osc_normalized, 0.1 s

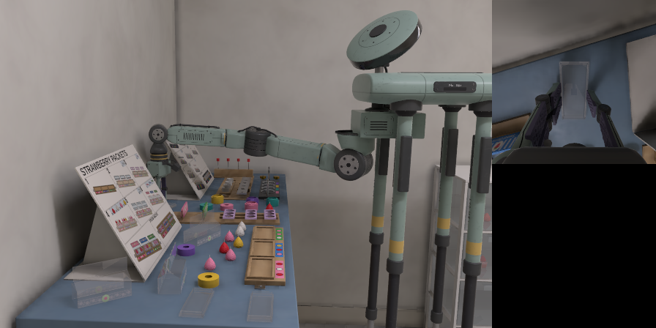R 917 -82 27, 0 0 -100, -28 -96 0, 43. Base. Camera 494 1600 447, 6 -98 -16, -100 -6 1

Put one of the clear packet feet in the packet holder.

[0.000, 0.001, 0.044, 0.000, 0.000, 0.000, 0.34, 0.000, 0.000, 0.000]
